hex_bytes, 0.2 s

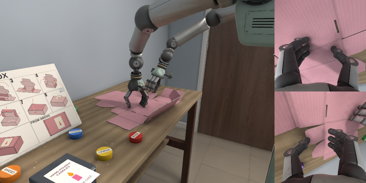R 103 370 1209, -37 90 -23, -50 -40 -77, 50, tips 0 -38 146, 23 30 146, 0 30 147, -23 30 147. L -1 403 1031, 1 100 1, -93 1 -37, 60, tips 0 40 145, 23 -38 146, 0 -38 146, -23 -38 147. Base. Camera 423, 0 30 95, 100 -2 0

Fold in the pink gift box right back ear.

7F18737C791A8187ECB9080081E7F480080080080080080080080080080080080080080080079A800800800800800800800800800800800800800800800
